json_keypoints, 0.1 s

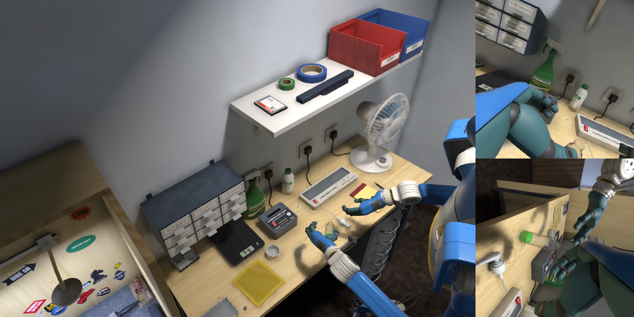R 400 -186 885, 74 -36 -57, 44 90 0, 50, tips 15 14 124, 21 79 125, 4 79 125. L 463 -26 896, 3 -91 -42, -100 -3 0, 64, tips 15 -8 124, 21 -86 126, 4 -87 125. Base. Camera 316 782 1975, 39 -64 -66, -89 -45 -9
{"right": {"points": [311.3, -142.8, 953.4, 384.1, -217.7, 884.7, 415.1, -155.0, 884.8], "thumb": [15.0, 14.3, 124.3], "index": [21.1, 79.1, 125.2], "middle": [4.2, 79.3, 125.4]}, "left": {"points": [459.0, 82.4, 946.5, 420.9, -27.8, 895.9, 504.6, -25.0, 896.0], "thumb": [15.2, -7.7, 124.4], "index": [21.1, -86.1, 125.5], "middle": [4.2, -86.7, 125.1]}, "base": [0.0, 0.0, 0.000]}

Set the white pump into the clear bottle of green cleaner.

{"right": {"points": [311.2, -142.6, 951.1, 384.4, -216.9, 882.4, 414.7, -155.4, 882.5], "thumb": [15.2, 15.1, 124.3], "index": [21.1, 78.1, 125.2], "middle": [4.2, 78.4, 125.4]}, "left": {"points": [458.9, 82.5, 945.4, 421.5, -27.6, 894.6, 503.9, -24.8, 894.8], "thumb": [15.2, -8.7, 124.4], "index": [21.1, -85.1, 125.5], "middle": [4.2, -85.7, 125.1]}}
